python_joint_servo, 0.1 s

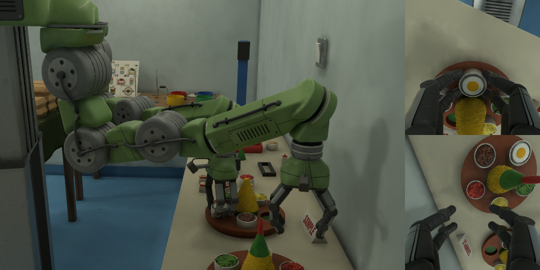R joints 29 10 81 23 118 150 -65, 512 -439 114, 0 0 -100, -90 44 0, 60, tips 18 -38 147, 18 39 146, -18 39 146, -18 -38 146. L joints -49 10 71 23 48 -132 12, 413 -187 41, 0 0 -100, -7 100 0, 31, tips 19 24 146, 18 -23 146, -18 -23 146, -18 24 146. Torso joints 638. Base. Camera 155 -1112 514, 21 94 -28, 98 -22 1
right.servo_j([0.507, 0.177, 1.409, 0.400, 2.060, 2.617, -1.134])
right.gripper.move(0.060)
right.move_thumb(0.018, -0.038, 0.147)
right.move_index(0.018, 0.039, 0.146)
right.move_middle(-0.018, 0.039, 0.146)
right.move_ring(-0.018, -0.038, 0.146)
left.servo_j([-0.858, 0.182, 1.242, 0.405, 0.845, -2.306, 0.202])
left.gripper.move(0.031)
left.move_thumb(0.019, 0.024, 0.146)
left.move_index(0.018, -0.023, 0.146)
left.move_middle(-0.018, -0.023, 0.146)
left.move_ring(-0.018, 0.024, 0.146)
torso.move(0.638)
base.move(0.000, 0.000, 0.000)

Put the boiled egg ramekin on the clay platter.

right.servo_j([0.507, 0.178, 1.408, 0.400, 2.060, 2.617, -1.134])
right.move_index(0.018, 0.038, 0.146)
right.move_middle(-0.018, 0.038, 0.146)
right.move_ring(-0.018, -0.039, 0.146)
left.servo_j([-0.858, 0.181, 1.227, 0.413, 0.833, -2.288, 0.190])
left.gripper.move(0.016)
left.move_thumb(0.019, 0.012, 0.142)
left.move_index(0.018, -0.005, 0.140)
left.move_middle(-0.018, -0.005, 0.140)
left.move_ring(-0.018, 0.005, 0.140)
